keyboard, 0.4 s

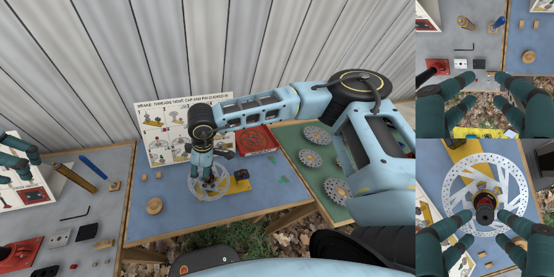R -14 453 252, 0 100 0, -22 0 -97, 31, tips 19 -23 131, 19 24 131, -19 23 131, -19 -23 131. L -409 285 157, 0 100 0, 98 0 21, 24, tips 19 20 131, 19 -20 131, -19 -20 131, -19 20 131. Base. Camera 1383, 0 76 66, 100 0 0

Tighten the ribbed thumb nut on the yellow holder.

R> d5 r1 s15 q48
